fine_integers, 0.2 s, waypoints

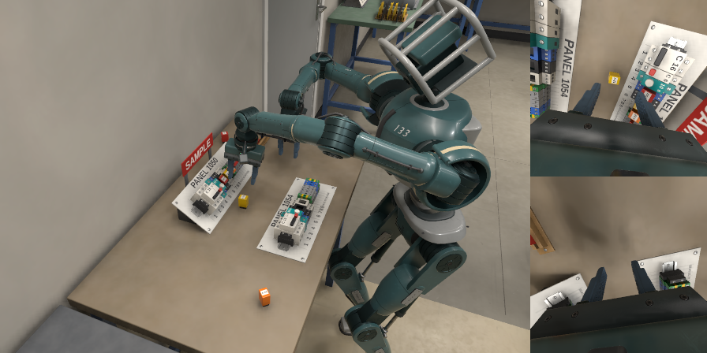R 362 -249 83, -1 0 -100, -87 49 1, 45. L 543 -62 133, 10 -5 -99, 91 -39 11, 62. Base. Camera 613 958 915, -11 -79 -61, -99 13 1
36177,-24854,8345,15747,-27086,-33,4468,54257,-6178,13332,25395,16769,941,6218,0,0,0

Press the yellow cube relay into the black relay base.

39743,-30635,8245,15741,-27118,-2,4468,54295,-6363,13031,25432,16810,792,6218,9,-16,3
